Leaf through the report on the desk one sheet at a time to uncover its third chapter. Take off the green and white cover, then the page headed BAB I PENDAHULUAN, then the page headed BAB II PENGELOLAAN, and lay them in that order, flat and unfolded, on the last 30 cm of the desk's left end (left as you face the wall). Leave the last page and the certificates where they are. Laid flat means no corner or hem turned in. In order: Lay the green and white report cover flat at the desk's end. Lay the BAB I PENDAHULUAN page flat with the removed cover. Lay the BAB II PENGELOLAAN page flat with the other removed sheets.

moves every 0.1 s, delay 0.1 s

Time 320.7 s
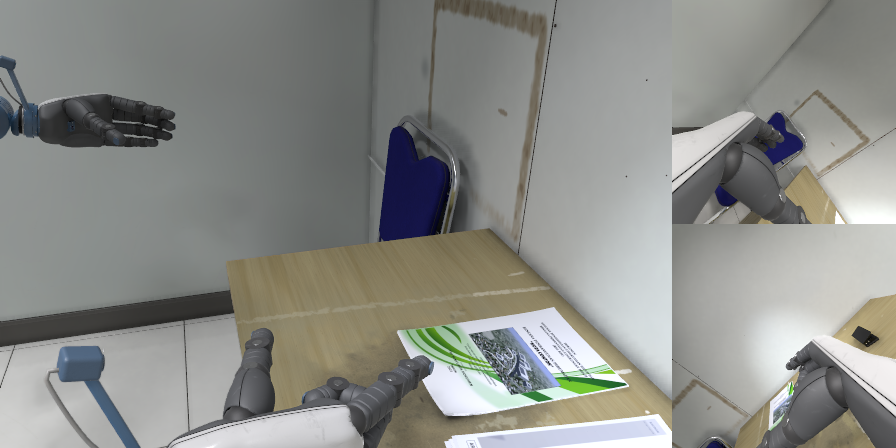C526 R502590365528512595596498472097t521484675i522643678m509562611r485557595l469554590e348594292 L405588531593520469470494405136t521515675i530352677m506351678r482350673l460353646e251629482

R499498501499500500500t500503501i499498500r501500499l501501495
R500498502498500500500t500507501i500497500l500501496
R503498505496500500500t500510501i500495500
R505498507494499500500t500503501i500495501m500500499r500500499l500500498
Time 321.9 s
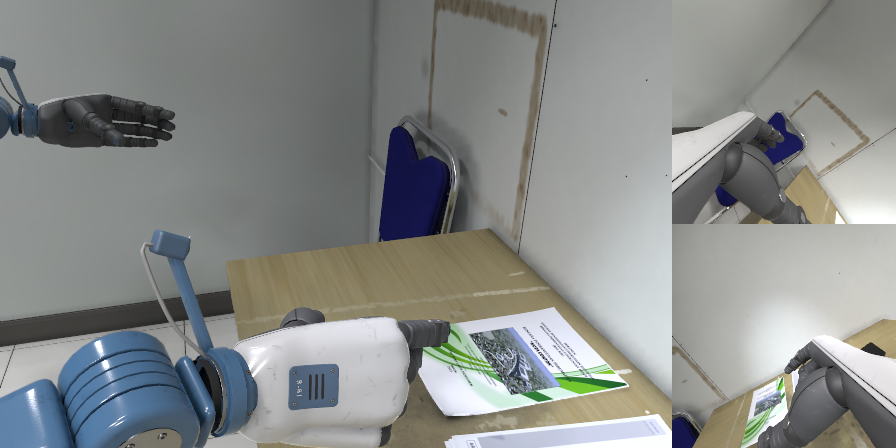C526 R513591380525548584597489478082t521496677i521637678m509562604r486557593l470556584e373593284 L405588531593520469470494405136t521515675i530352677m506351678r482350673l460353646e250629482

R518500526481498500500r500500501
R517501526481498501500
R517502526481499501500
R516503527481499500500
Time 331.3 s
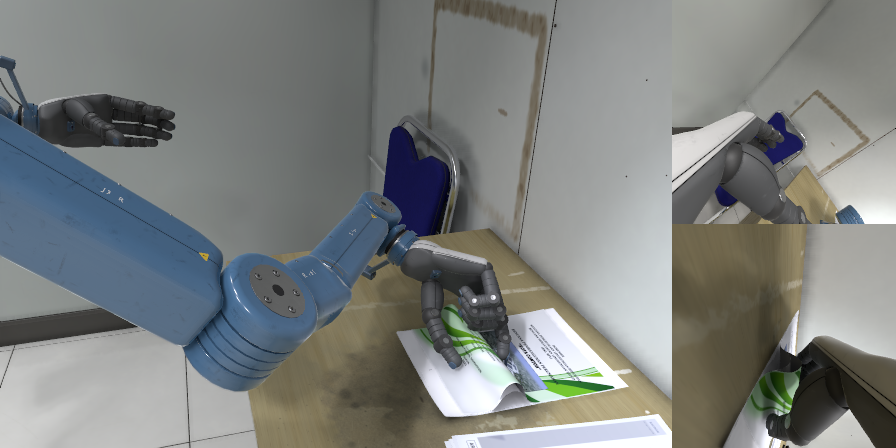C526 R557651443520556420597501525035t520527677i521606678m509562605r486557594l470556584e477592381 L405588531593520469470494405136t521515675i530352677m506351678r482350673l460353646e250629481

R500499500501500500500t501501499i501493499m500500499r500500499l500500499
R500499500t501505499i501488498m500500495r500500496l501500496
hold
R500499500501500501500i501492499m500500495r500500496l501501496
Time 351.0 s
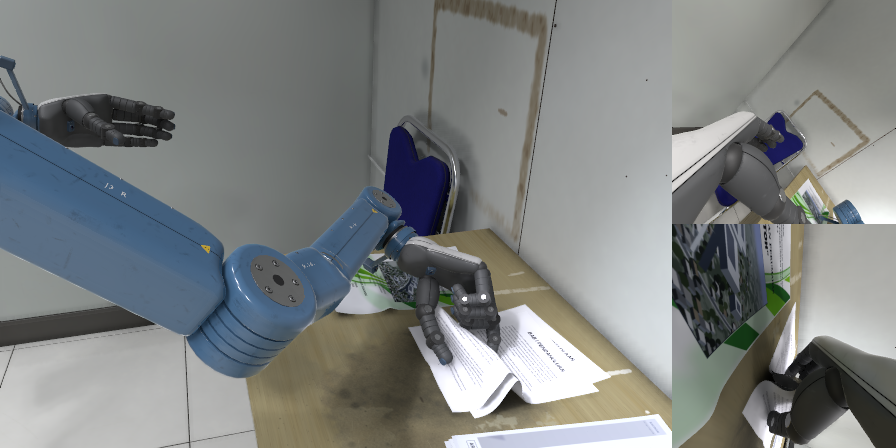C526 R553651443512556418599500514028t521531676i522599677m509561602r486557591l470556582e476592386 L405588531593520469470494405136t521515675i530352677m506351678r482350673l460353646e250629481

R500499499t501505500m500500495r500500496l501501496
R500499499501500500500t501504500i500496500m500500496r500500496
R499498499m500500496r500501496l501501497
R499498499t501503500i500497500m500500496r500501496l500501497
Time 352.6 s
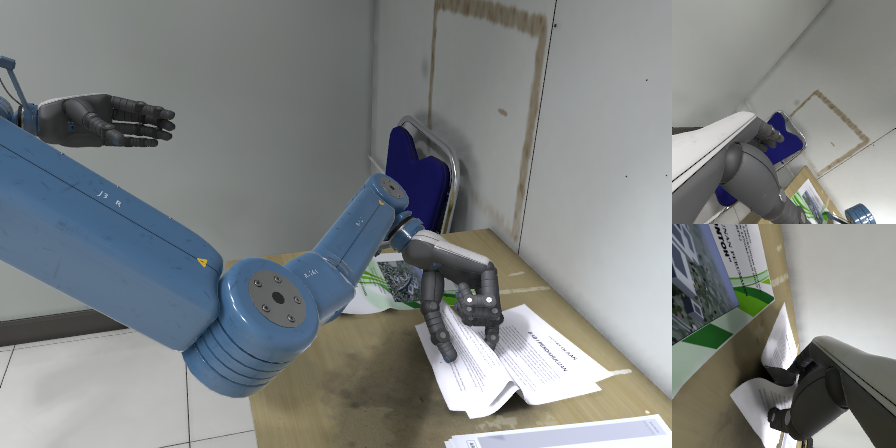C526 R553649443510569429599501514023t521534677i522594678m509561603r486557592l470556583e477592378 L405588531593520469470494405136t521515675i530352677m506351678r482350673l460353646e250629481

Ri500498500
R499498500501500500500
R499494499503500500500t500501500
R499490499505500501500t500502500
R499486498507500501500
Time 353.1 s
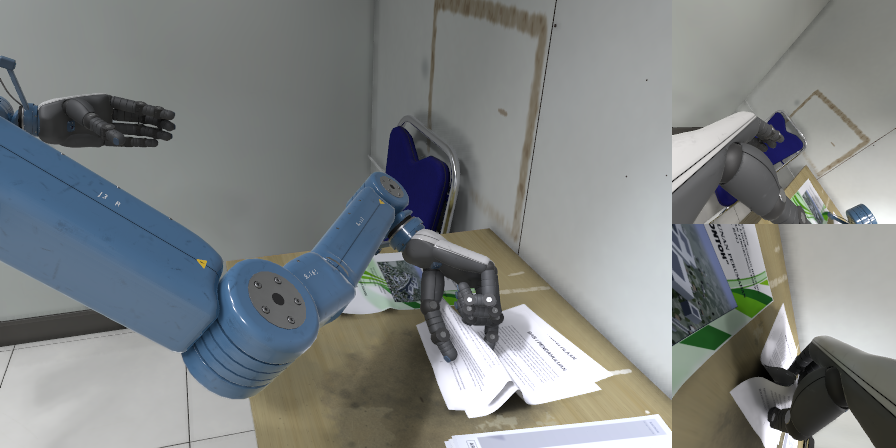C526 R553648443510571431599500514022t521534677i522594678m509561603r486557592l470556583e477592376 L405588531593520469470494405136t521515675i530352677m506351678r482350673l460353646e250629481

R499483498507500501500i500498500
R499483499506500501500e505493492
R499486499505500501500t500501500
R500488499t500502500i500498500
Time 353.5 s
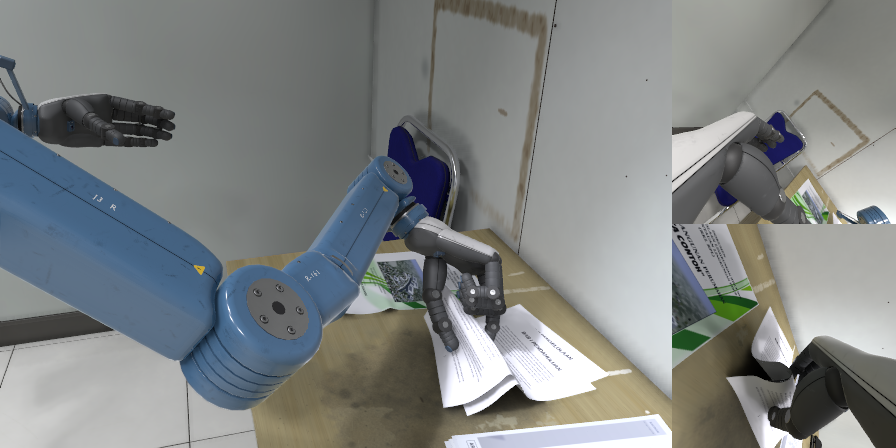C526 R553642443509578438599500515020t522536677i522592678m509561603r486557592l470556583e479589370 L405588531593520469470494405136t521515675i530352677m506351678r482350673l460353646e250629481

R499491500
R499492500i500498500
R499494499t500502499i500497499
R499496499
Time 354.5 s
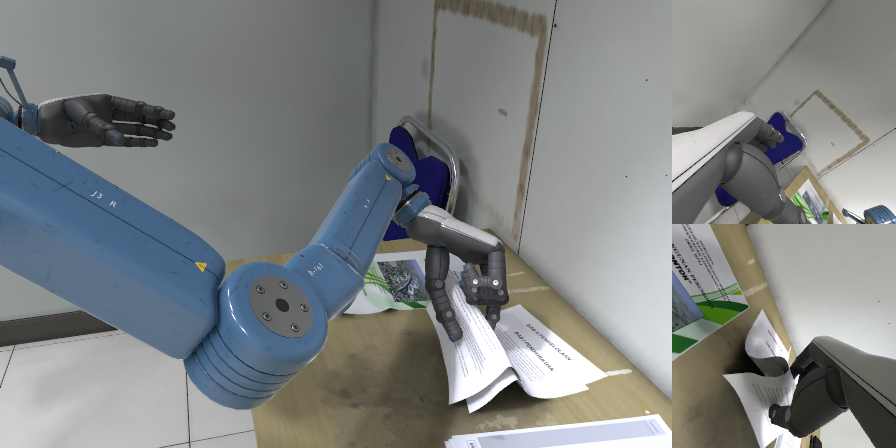C526 R553639443508579439599501515015t522539677i522589678m509561603r486557592l470556583e480588370 L405588531593520469470494405136t521515675i530352677m506351678r482350673l460353646e250629481

R499495500t499499500i499504500m500500502r500500502
Rt499498500i499506500l500500502
R498496500t500498500m500501502
R498496499
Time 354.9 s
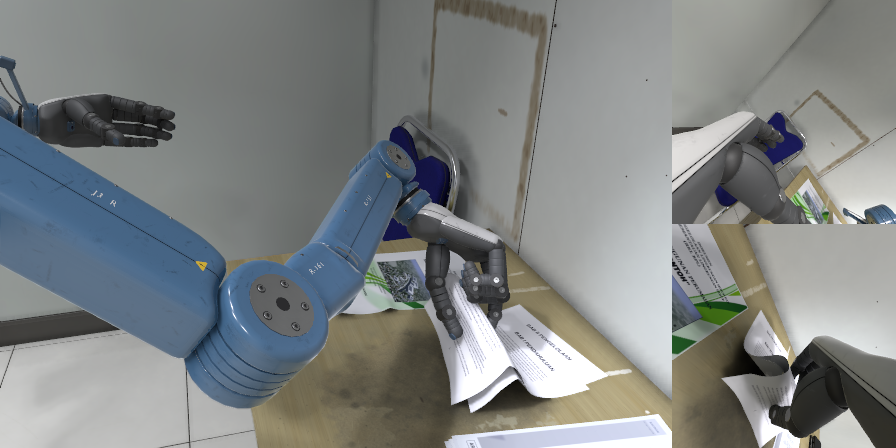C526 R553638443508579439599501515019t521538677i521594678m509562605r486557593l470556584e480588370 L405588531593520469470494405136t521515675i530352677m506351678r482350673l460353646e250629481

hold
R499498500
hold
hold
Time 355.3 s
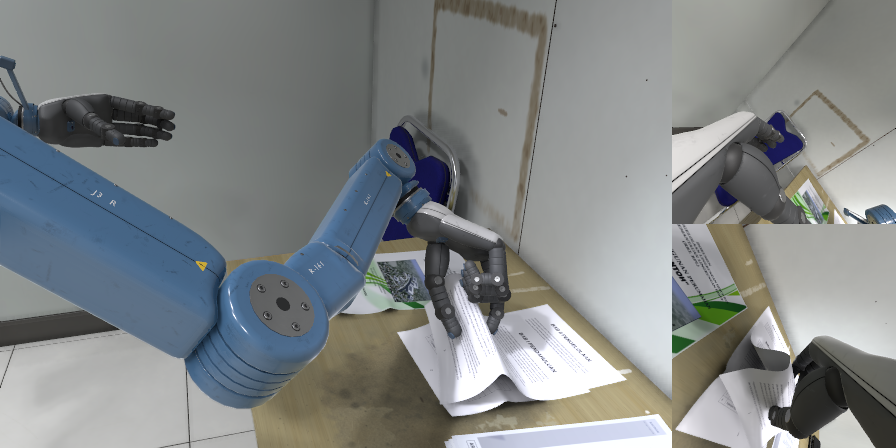C526 R553637443508579439599501515021t521537677i521595678m509562606r486558594l469556585e480588370 L405588531593520469470494405136t521515675i530352677m506351678r482350673l460353646e250629481

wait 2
Rt500504500i500498500
R499497499t500506500i500496500
hold
R499497500t500501500i500499500
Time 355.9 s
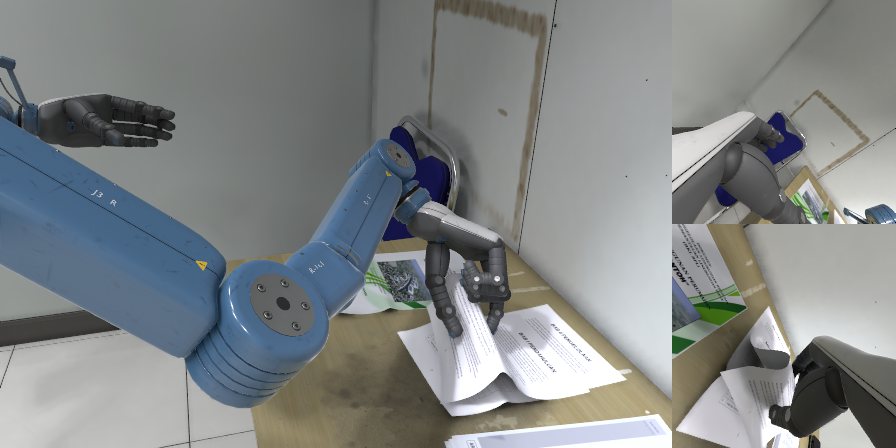C526 R553637443508579439599501515016t521541677i521593678m509562606r486558594l469556585e480588369 L405588531593520469470494405136t521515675i530352677m506351678r482350673l460353646e250629481

R498496500t500505499i500496499m500500498r500500499l501500499
R498495500t501508498i501493498m500499495r500500496l501501496
R499493500
R499489501m500500495r500500496l501501496
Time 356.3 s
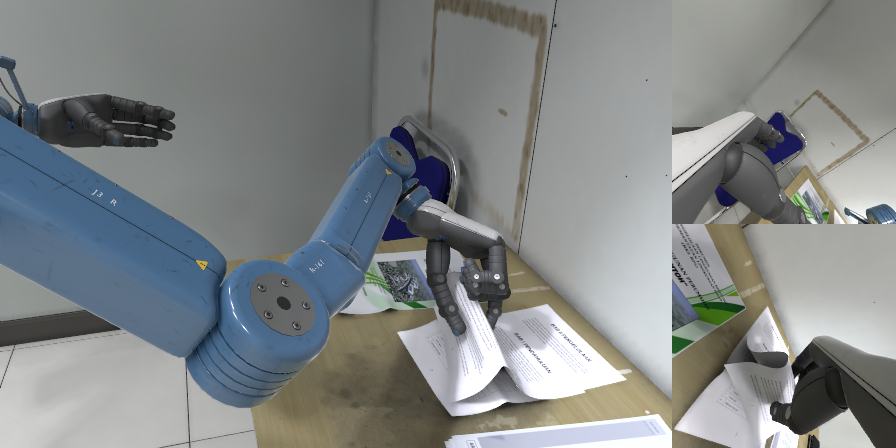C526 R553636443508579439599501515009t522545676i522589677m509562604r486558592l470556584e480587369 L405588531593520469470494405136t521515675i530352677m506351678r482350673l460353646e250629481

R499483502m500500495r500500496l501501497
R498478504r500500496l501501497
R497473509i500499500m500500496r500501496l500501497
R496470515499499500500t500501500m500500496r500501496l500500497
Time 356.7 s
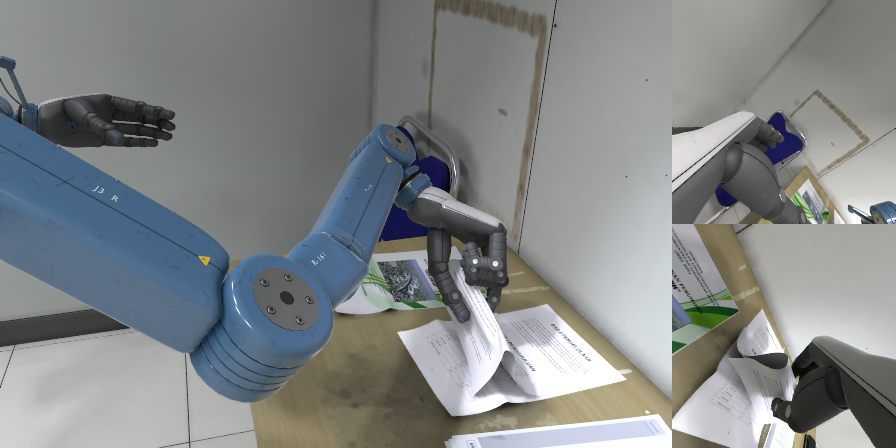C526 R553629445509579439599501515003t522550675i523585676m510562597r486558586l470558578e482585371 L405588531593520469470494405136t521515675i530352677m506351678r482350673l460353646e250629481

R495469525m500500496r500501496l500501497
R494471534499499500500m500500496r499501496l500501497
R492477543t499499501i499502501m500501497
R492483548500498499500t499498501i499503501m499501500r499501500l500499500e500493548
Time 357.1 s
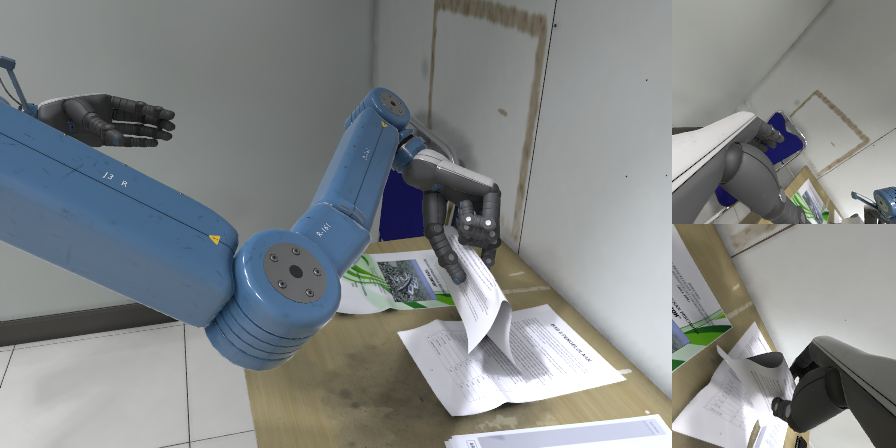C526 R551617457509578439599501516002t522550675i523584676m510562592r486559582l469559574e483583385 L405588531593520469470494405136t521515675i530352677m506351678r482350673l460353646e250629481

R491489551500498499500t499498501m499500503r500500503l501499502e497493549
R491492551500498499500i500501501m499499505r500500504l501498504
R491496551t500499500m500499506r500499505l501499504
R492498551500498499500t500499500m500500505r500499504l501499504
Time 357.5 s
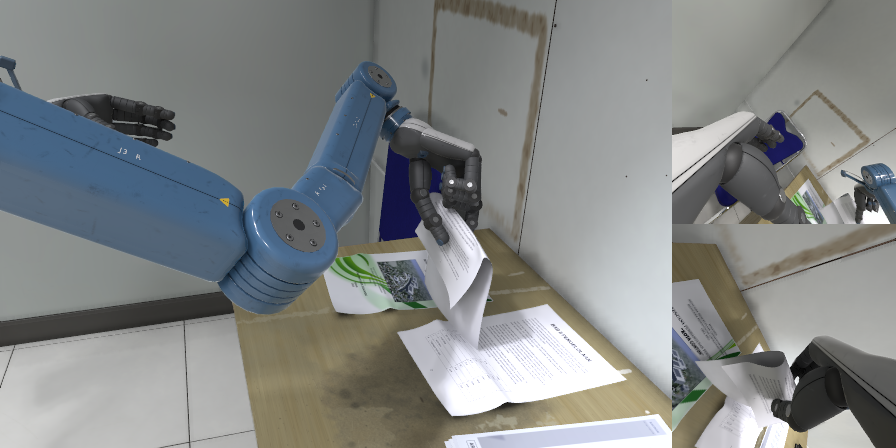C526 R548613476510578438598501518005t522548676i522588677m509562594r486559584l469558576e482580401 L405588531593520469470494405136t521515675i530352677m506351678r482350673l460353646e250629481

R491500552500498499500m500500505r500499504
R490502550500498499500l501499502
R483508542500497499500m500500503r500500502l500499502
R474514530r500500502
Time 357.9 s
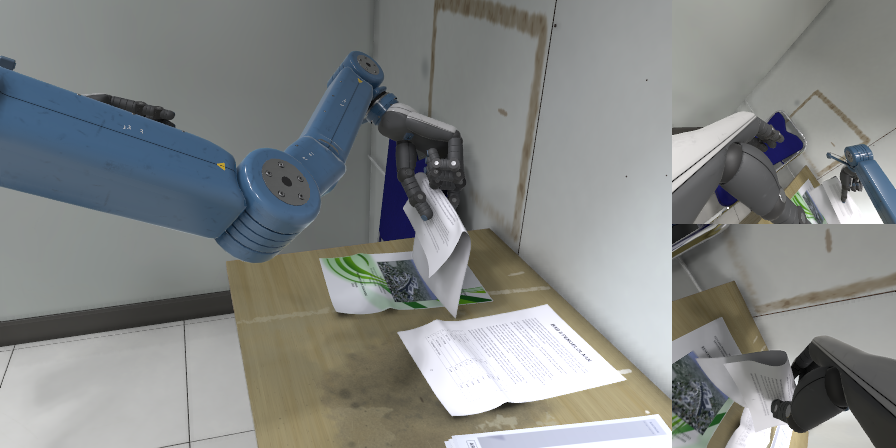C526 R544614501511577437598502520006t522548676i522588678m509561600r486558589l470556581e474576427 L405588531593520469470494405136t521515675i530352677m506351678r482350673l460353646e250629481

R464520511501498498500m500500502
R458523496501498499500l501500501e492523488
R460525489r500500501
R465524489500499500500
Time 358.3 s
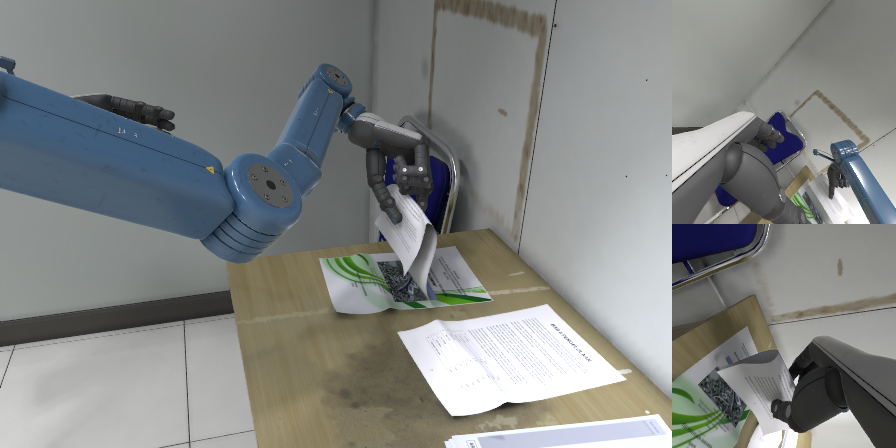C526 R528623505515577438597499523006t522547676i522588678m509561602r486558591l470556582e470585424 L405588531593520469470494405136t521515675i530352677m506351678r482350673l460353646e250629481

R470523491m500501501
R474521493499500501500
R480518494
R485514495499500501500
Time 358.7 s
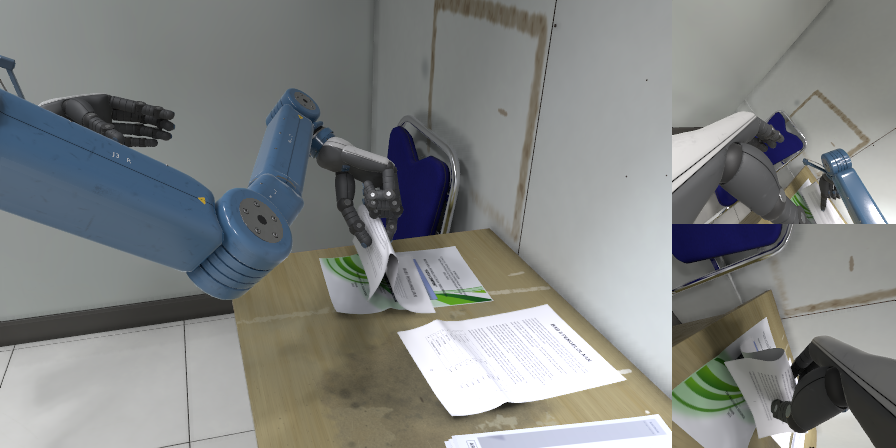C526 R516632502516577438597499525006t522547676i522588678m509562603r486557591l470556583e466592419 L405588531593520469470494405136t521515675i530352677m506351678r482350673l460353646e250629481

R491510496i500501500
R494506498
hold
R499500499i499500500r500500501
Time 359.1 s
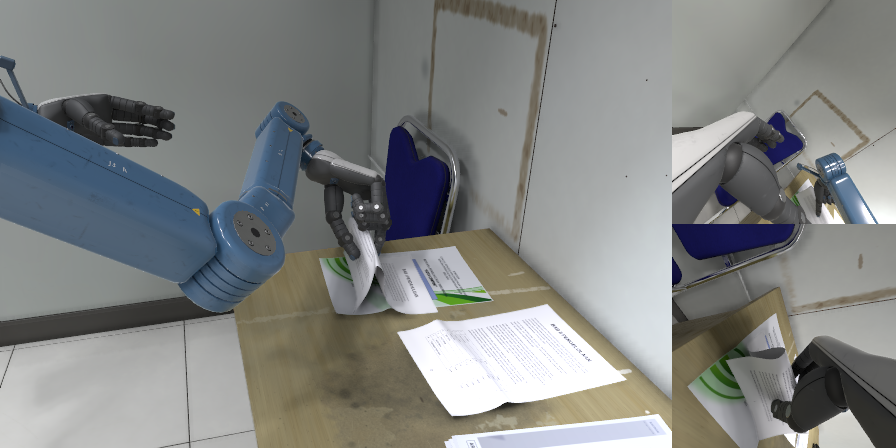C526 R513637501516577438597500525006t522547676i522588678m509562603r486557591l470556583e465594419 L405588531593520469470494405136t521515675i530352677m506351678r482350673l460353646e250629481

hold
hold
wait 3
R500499498
hold
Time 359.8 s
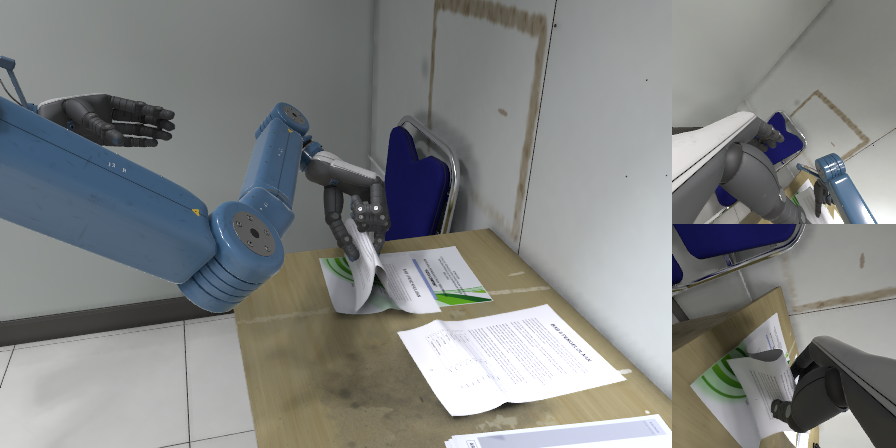C526 R513637501516577438597500524007t522547676i522588678m509562603r486557592l470556583e465594419 L405588531593520469470494405136t521515675i530352677m506351678r482350673l460353646e250629481

hold
hold
R501503503t500495501i500504501l500500501
R503508507t500476503i499522503m500500501r500500501
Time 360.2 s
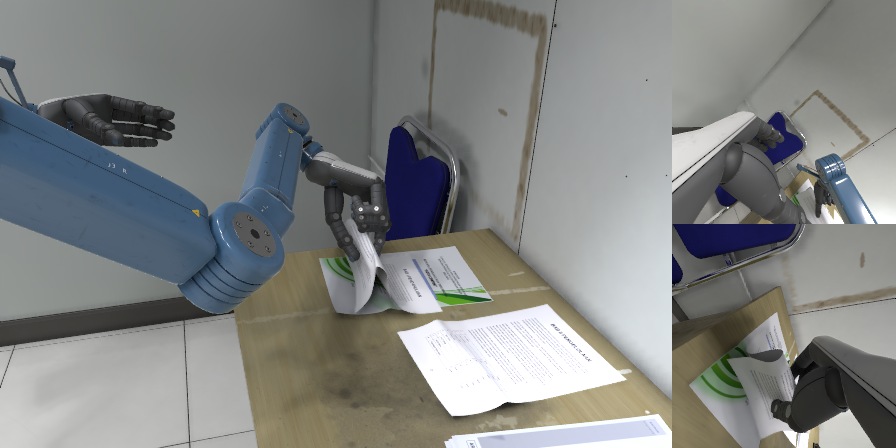C526 R513637500516577438597500524007t521547676i522588678m509562603r486557592l470556583e464594419 L405588531593520469470494405136t521515675i530352677m506351678r482350673l460353646e250629481

R505510507t499455502i498542501m500500502l500500502
R507508506t500454499i499544498r500500501
R507506503i501528497
R506504502
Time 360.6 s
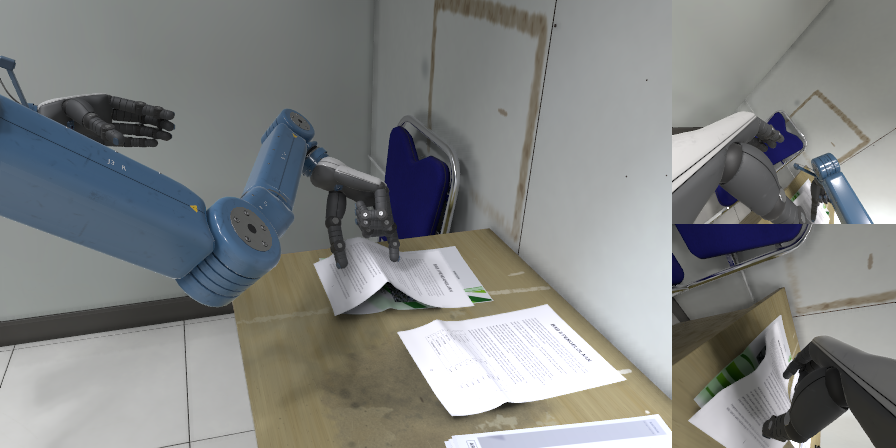C526 R516642504515576437597501524074t521502678i520632679m509562605r486557593l470556585e463594423 L405588531593520469470494405136t521515675i530352677m506351678r482350673l460353646e250629481

R504502500
R502500500
hold
R500498499
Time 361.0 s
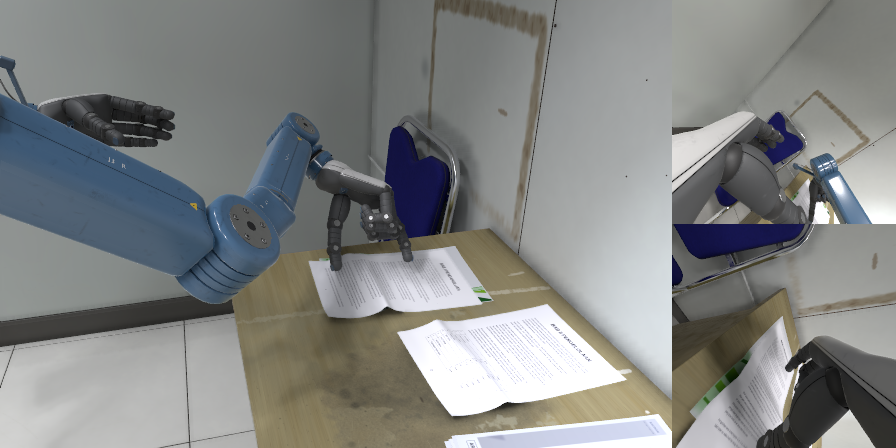C526 R517643504515576437597500524084t521495676i522638678m509562605r486557593l470556585e463594423 L405588531593520469470494405136t521515675i530352677m506351678r482350673l460353646e250629481

R500496499
R500495499
R501492499
R504489497
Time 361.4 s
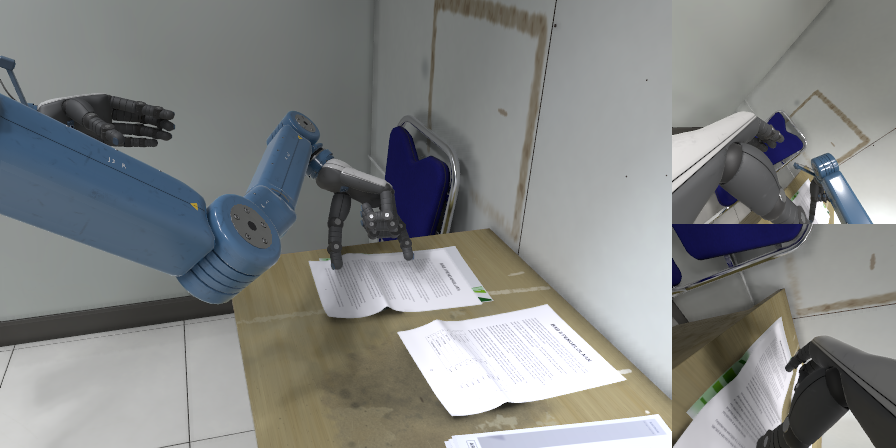C526 R518641504516577438597500524084t521494676i522638678m509562605r486557593l470556585e463593422 L405588531593520469470494405136t521515675i530352677m506351678r482350673l460353646e250629481

R509485491
R514484483499499500500
R519485474498499499500e516492482
R523488466497500499500
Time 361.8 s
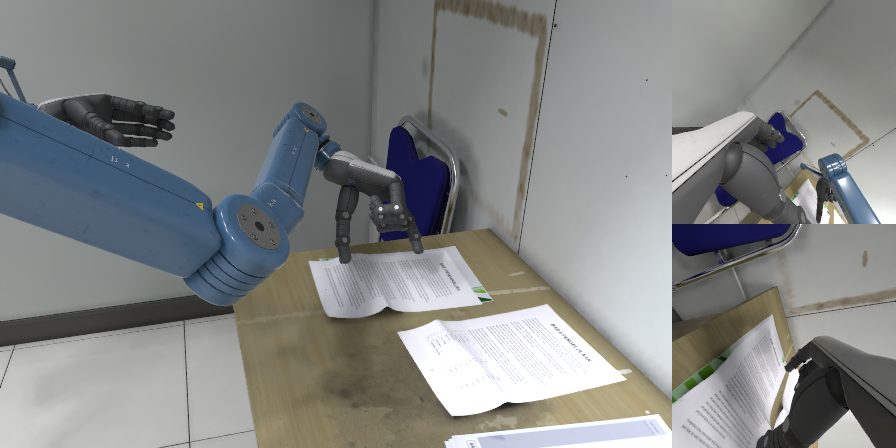C526 R524635498517576437597500526084t521494676i522638678m509562605r486557593l470556585e468591416 L405588531593519469470494405136t521515675i530352677m506351678r482350673l460353646e250629481

R525491461496500499500
R525495458495500499500
R525498456495500499500
R525501456494500499500
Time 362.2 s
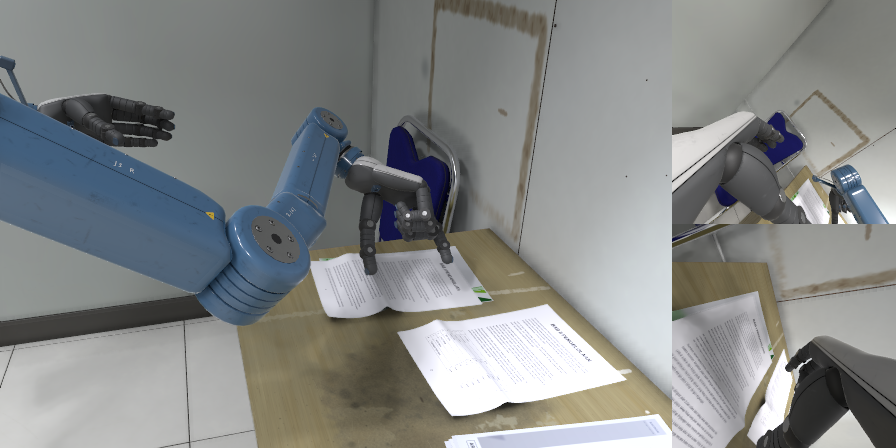C526 R534633482519572433597500526084t521494676i522638678m509562605r486557593l470556585e474590406 L405588531593520469470494405136t521515675i530352677m506351678r482350673l460353646e250629481

R525504456494499499500
R524507456494499498500e510494470
R523509456493499498500
R522511458493499498500
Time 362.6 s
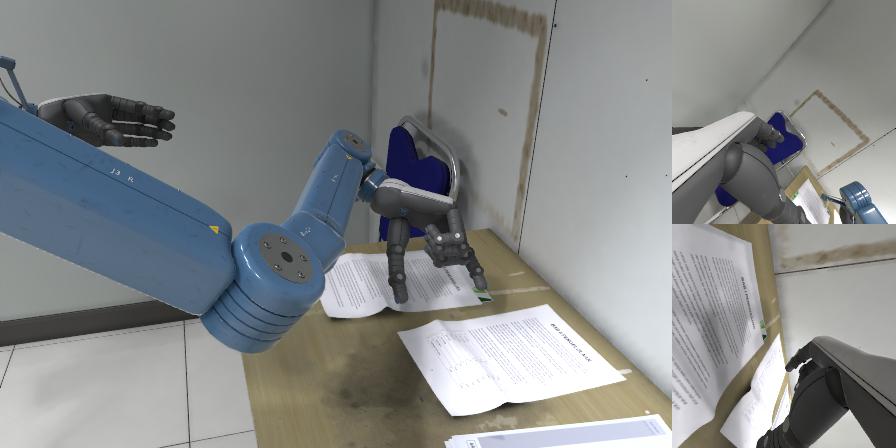C526 R547636461521564426596500528084t521494676i522638678m509562605r486557593l470556585e479588388 L405588531593520469470494405136t521515675i530352677m506351678r482350673l460353646e250629481

R520515462493499498500
R517518467494499498500
R511520475495499498500
R507518483496499498500
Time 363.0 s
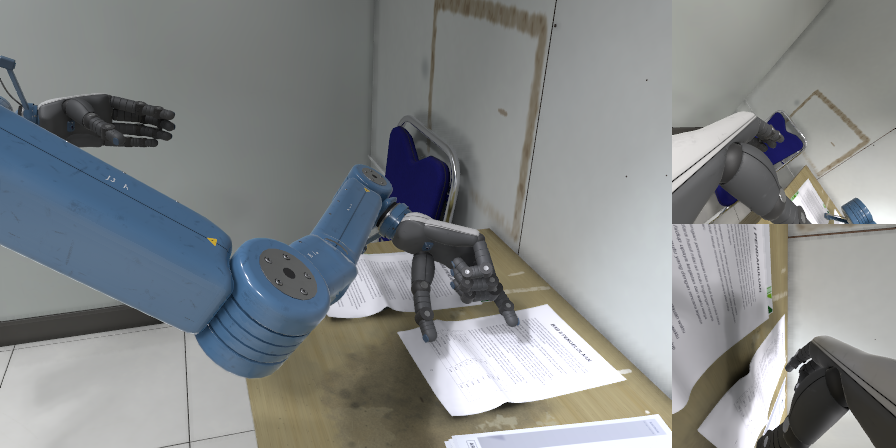C526 R555643446524556421596500529084t521495676i522638678m509562605r486557593l470556585e480588380 L405588531593520469470494405136t521515675i530352677m506351678r482350673l460353646e250629481

R503515491497499499500
R500510497498499499500
R499504500
hold
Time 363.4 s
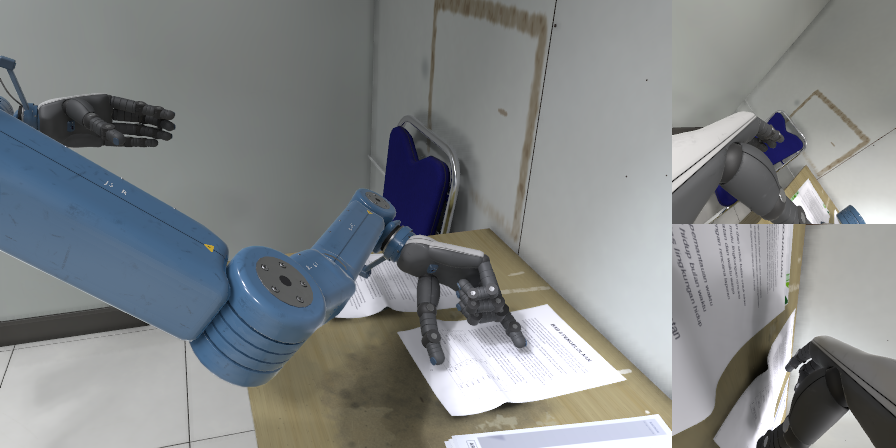C526 R556649444525553419596500529084t521495676i522638678m509562605r486557593l470556585e479589380 L405588531593520469470494405136t521515675i530352677m506351678r482350673l460353646e250629481

hold
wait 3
R498498501
hold
hold
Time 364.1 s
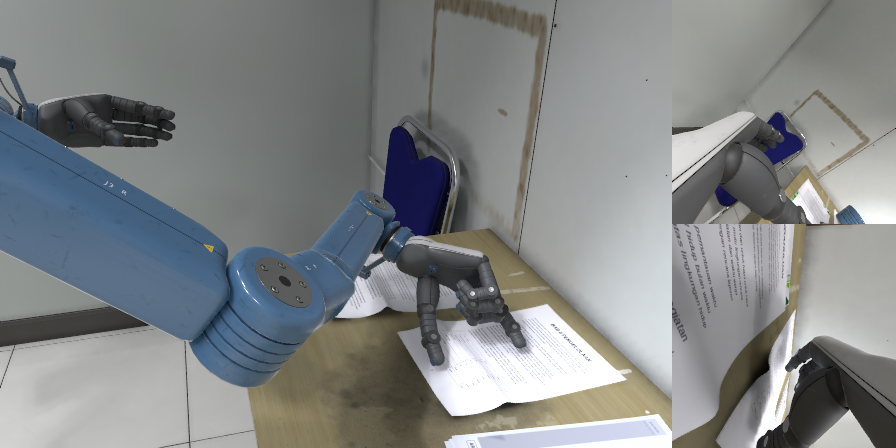C526 R556649444525553419596500530084t521495676i522638678m509562605r486557593l470556585e479590380 L405588531593520469470494405136t521515675i530352677m506351678r482350673l460353646e250629481

hold
R499502499
R499505499
R498506500
R499504500
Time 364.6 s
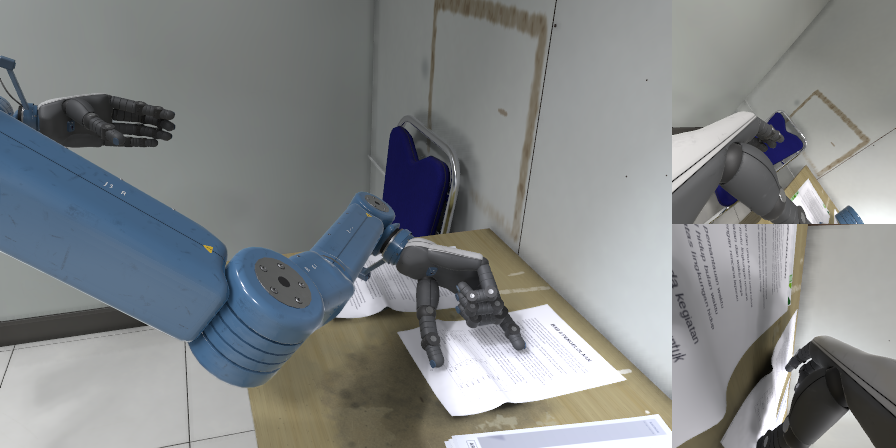C526 R556650444525553419596500530084t521495676i522638678m509562605r486557593l470556585e478590380 L405588531593520469470494405136t521515675i530352677m506351678r482350673l460353646e250629481

R499501500
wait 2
R499500500
Rt502500500
hold
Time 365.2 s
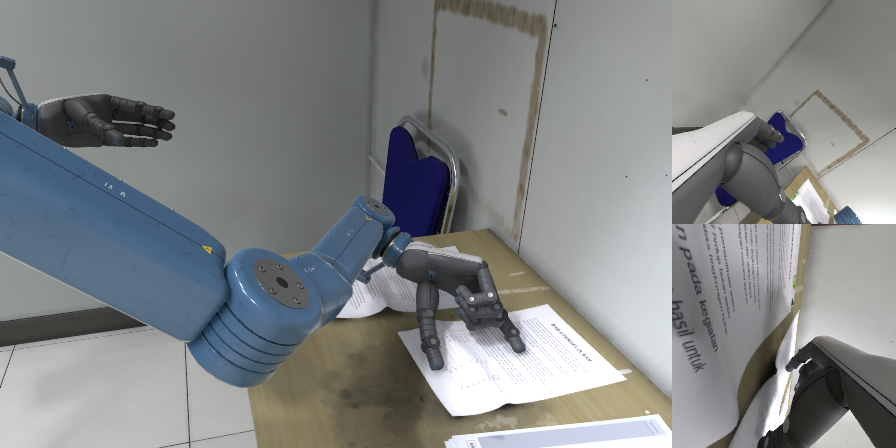C526 R556651444525553419596500530085t520494676i521638678m509562605r486557593l470556585e478591381 L405588531593520469470494405136t521515675i530352677m506351678r482350673l460353646e250629481

Rt503501501
hold
Rt504501501
R498500499t503502500i501498500
Rt502505500i501494500
Rt501508500i500491500
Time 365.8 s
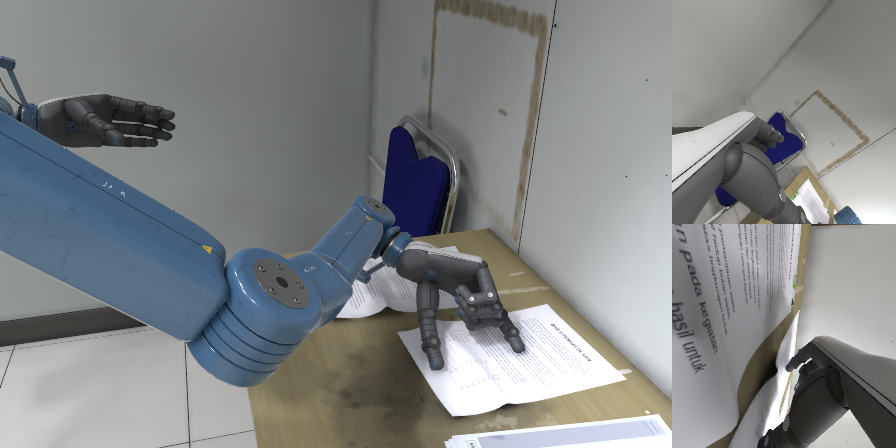C526 R556651444525553419596500529083t520495676i521636678m509562605r486557593l470556585e478591381 L405588531593520469470494405136t521515675i530352677m506351678r482350673l460353646e250629481

R499500500501500500500t501511500i500489500
Rt502512500i501488500
R499499499501500500500t502512500i501488500
Rt502512500i501488500
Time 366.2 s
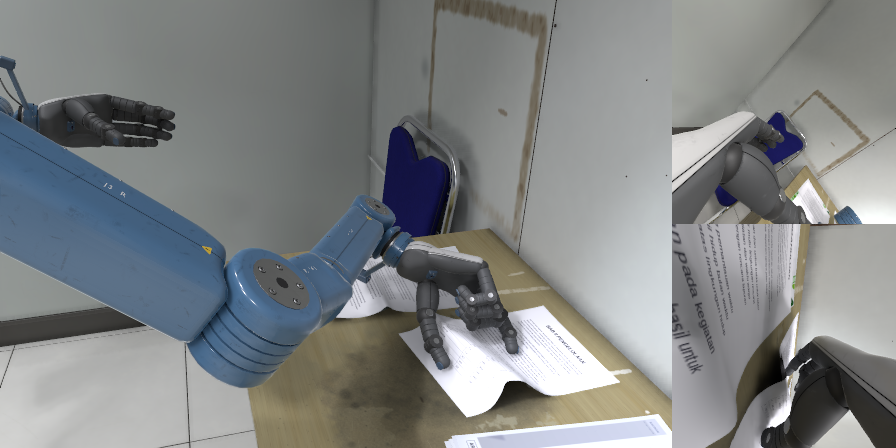C526 R556651444525554420596500529064t519508676i521623677m509562605r486557593l470556585e478591380 L405588531593520469470494405136t521515675i530352677m506351678r482350673l460353646e250629481

R499499498501500500500t502512500i501488500
R500499498t502511500i500488500
R500499498501500500500t502511500i500488500
Rt502510500i500489500
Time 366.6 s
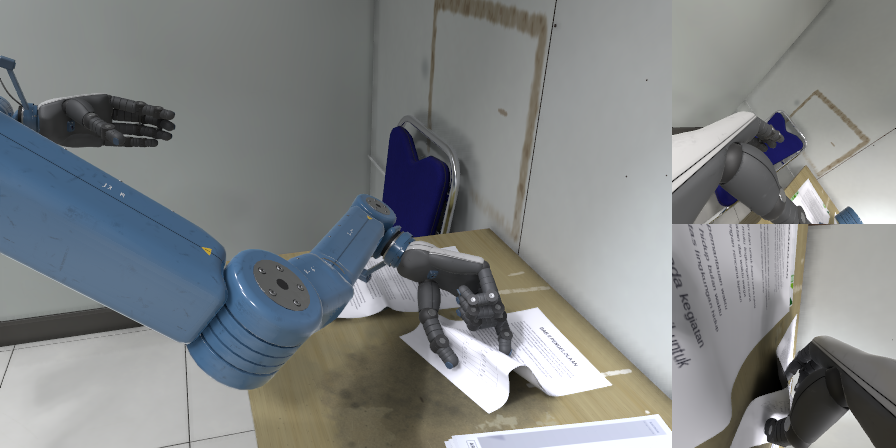C526 R557651444525555420596500530044t520520676i521609677m509562605r486557593l470556585e478590380 L405588531593520469470494405136t521515675i530352677m506351678r482350673l460353646e250629481

R499499498501500500500t502510500i501496500
R500499498t502509500i501496500
R500499498501500500500t502503500i500496500
Rt502504500
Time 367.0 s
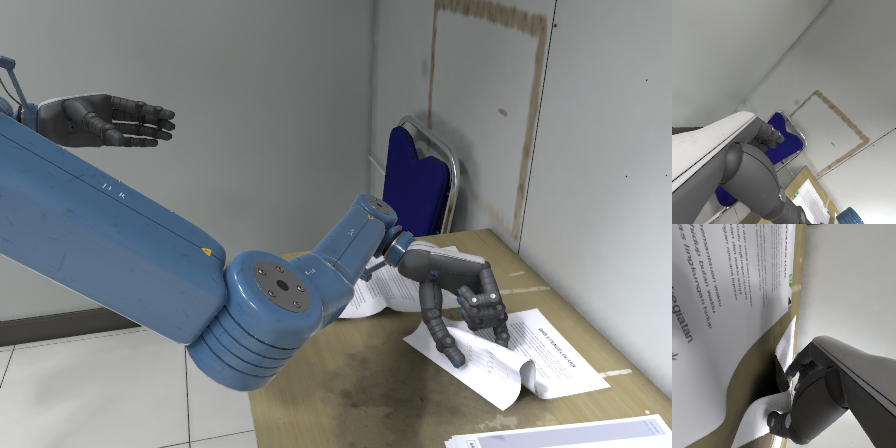C526 R557651444525556421595500530032t520529676i522603678m509562605r486557593l470556585e478590379 L405588531593520469470494405136t521515675i530352677m506351678r482350673l460353646e250629481

R500499498t501501500i500500501
R500499498501500500500t502505500i501497500m500500498r500500498l501500498
R500499498t502508499i501494499m500499495r500500496l501501496
Rt502508499i501493499r500500496
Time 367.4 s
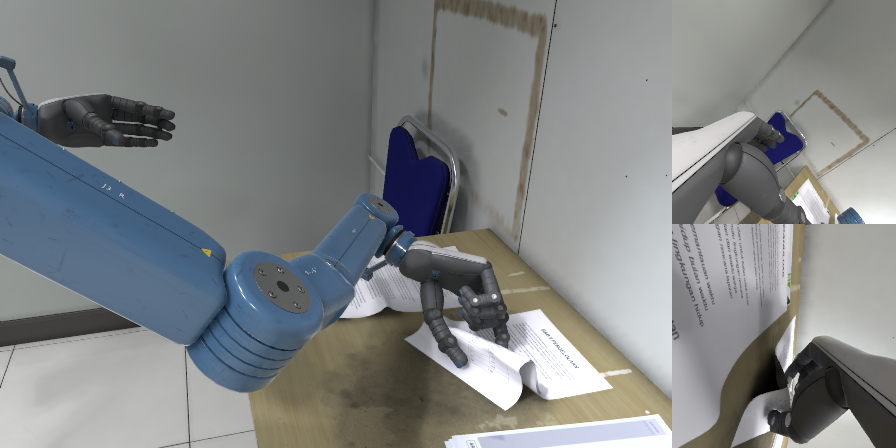C526 R557651443525557421595500530027t520533676i522601678m509562603r486557592l470556583e478590378 L405588531593520469470494405136t521515675i530352677m506351678r482350673l460353646e250629481

R499499498501500501500t502507499i501494499m500500495r500500496l501501496
Ri500495499m500500495r500500496l501501497
R499499499t501503500i500497500r500500496l501501497
R499499500501500500500t501500500i500499500m500500496r500501496l500500497
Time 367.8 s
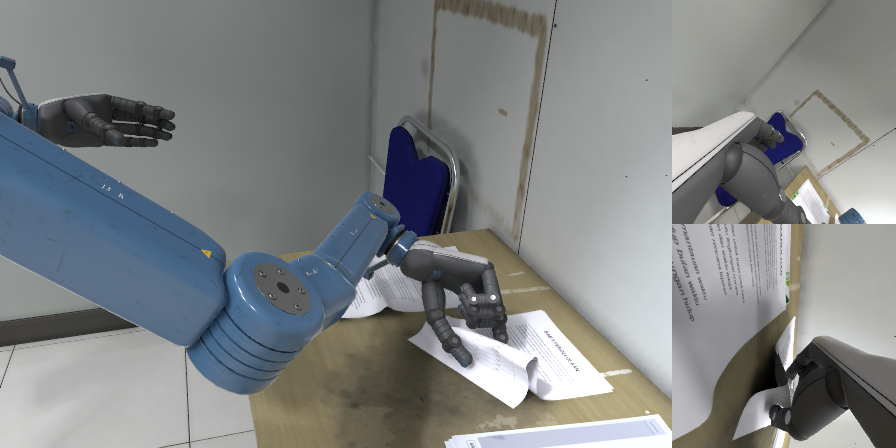C526 R558651443524558422595500530019t521538675i522596677m509562597r486558587l470557579e479590377 L405588531593520469470494405136t521515675i530352677m506351678r482350673l460353646e250629481

R499498499502500500500m500501497l500501497
R499497499502500500500m500501499r499501499l500500499
R499497499503500501500t501499501i500501501m500500502r499501502l500500502e503497499
R499497499503500501500m500500504r499500503l500499503
